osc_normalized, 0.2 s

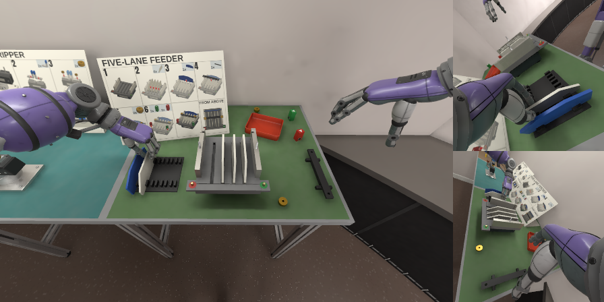R 446 -304 236, 0 0 -100, 65 76 0, 96, tips 15 -12 123, 21 106 124, 4 106 125, -13 107 122. L 523 264 54, 0 0 -100, 0 100 0, 11, tips 15 -34 125, 23 -60 125, 6 -60 125, -10 -40 66. Base. Head 0 50. Camera 159 0 503, 64 0 -76, 0 -100 0

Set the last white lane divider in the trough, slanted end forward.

[0.000, 0.000, 0.000, 0.000, 0.000, 0.000, -1.00, 0.000, 0.000, 0.000, 0.000, 0.000, 0.000, 0.000, 0.000, 0.000, 0.000, 0.000, 0.000, 0.000, 0.000, 0.000, 0.000, 0.000, 0.000, 0.77, 0.000, 0.000, 0.000, 0.000, 0.000, 0.000, 0.000, 0.000, 0.000, 0.000, 0.000, 0.000, 0.000, 0.000, 0.000, 0.000, 0.000]
